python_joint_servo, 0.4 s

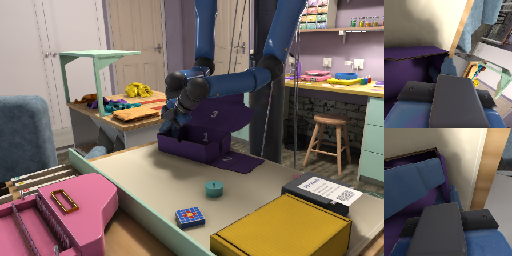R joints -19 2 92 -3 -85 17, 478 -98 38, 15 0 -99, 3 -100 0, 13. L joints -20 14 75 41 -71 16, 534 -86 92, 9 -69 -72, 3 -72 69, 0. Torso joints 734. Base. Camera 1289 713 423, -72 -63 -29, -65 76 -3
right.servo_j([-0.323, 0.033, 1.612, -0.051, -1.489, 0.290])
right.gripper.move(0.013)
left.servo_j([-0.341, 0.253, 1.317, 0.710, -1.237, 0.273])
left.gripper.move(0.000)
torso.move(0.734)
base.move(0.000, 0.000, 0.000)

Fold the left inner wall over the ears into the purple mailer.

right.servo_j([-0.318, 0.034, 1.614, -0.045, -1.493, 0.285])
right.gripper.move(0.012)
left.servo_j([-0.352, 0.255, 1.280, 0.687, -1.215, 0.270])
left.gripper.move(0.005)
torso.move(0.733)
